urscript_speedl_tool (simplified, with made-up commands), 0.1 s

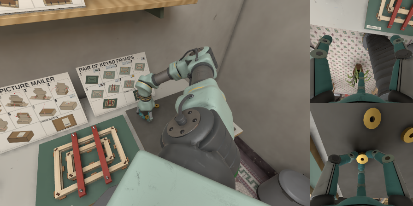R -45 658 553, 1 100 0, 100 -1 -1, 22, tips 0 -17 146, 18 10 146, -17 10 146. L -417 339 12, 0 100 0, 42 0 91, 142, tips 0 82 147, 71 -41 147, -71 -41 147. Base. Head -65 44. Camera 684, 0 70 71, 100 0 0

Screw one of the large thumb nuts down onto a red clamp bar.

right: speedl(in_tool([0.000, -0.002, -0.174, 0.00, 0.00, 0.00]), a=5)
right: rq_move(241)
right: set_thumb([0.000, 0.000, 0.000])
right: set_index([0.000, 0.000, 0.000])
right: set_middle([0.000, 0.000, 0.000])
left: speedl(in_tool([0.000, 0.000, 0.000, 0.00, 0.00, 0.00]), a=5)
left: rq_move(0)
left: set_thumb([0.000, 0.000, 0.000])
left: set_index([0.000, 0.000, 0.000])
left: set_middle([0.000, 0.000, 0.000])
set_base([0.000, 0.000, 0.00])
set_head([0.00, 0.00])
